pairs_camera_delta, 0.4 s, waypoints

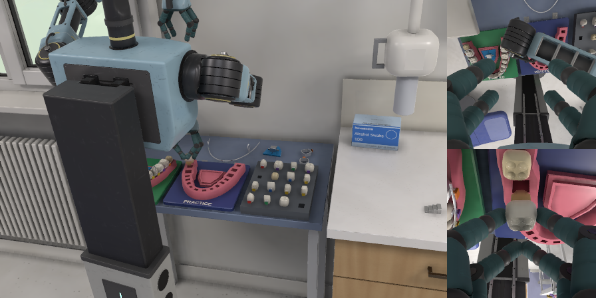R -123 23 1611, 2 100 7, 99 -1 -15, 23, tips 18 -20 130, 19 20 131, -19 6 128, -19 -6 128. L -136 -358 1495, 8 86 50, 92 14 -38, 50, tips 19 33 131, 19 -33 131, -19 -33 131, -19 33 131. Base. Camera 913, -8 -86 -50

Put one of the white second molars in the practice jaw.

R: position x=+1 y=+4 z=+7 rotation rx=-1.6 ry=+0.2 rz=+0.8 grip=-15 thumb thumb_x=+0 thumb_y=+14 thumb_z=-5 index index_x=+0 index_y=-23 index_z=-9 middle middle_x=+0 middle_y=-10 middle_z=-5 ring ring_x=+0 ring_y=+10 ring_z=-5 | L: position x=+0 y=+0 z=+0 rotation rx=+0.1 ry=+0.0 rz=+0.0 grip=+1 thumb thumb_x=+0 thumb_y=+0 thumb_z=+0 index index_x=+0 index_y=-1 index_z=+0 middle middle_x=+0 middle_y=-1 middle_z=+0 ring ring_x=+0 ring_y=+0 ring_z=+0 | base forward=+0 left=+0 turn_left=+0.0
